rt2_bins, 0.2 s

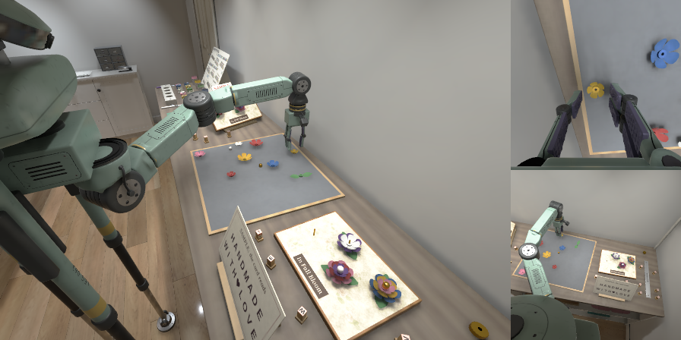R 862 178 914, 0 0 -100, -99 16 0, 45. Base. Camera 397 -567 1406, 29 76 -58, 92 -38 -4

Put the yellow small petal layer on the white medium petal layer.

0 128 128 118 128 128 128 158 128 128 128
